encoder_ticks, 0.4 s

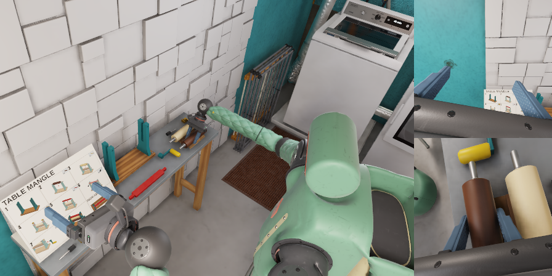R joints 3 50 9 84 -101 91 -81, 647 -682 810, 15 48 -86, 95 -30 0, 47. L joints 65 77 -31 143 47 -59 -136, 611 307 1481, 96 -26 -7, -27 -93 -25, 110. Torso joints 754. Base. Camera 270 654 2090, 16 -73 -67, -94 -31 11
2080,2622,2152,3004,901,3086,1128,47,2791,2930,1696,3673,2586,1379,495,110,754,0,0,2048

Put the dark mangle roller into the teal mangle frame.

2084,2636,2164,3034,915,3108,1159,37,2791,2931,1696,3673,2586,1380,496,110,754,0,0,2048
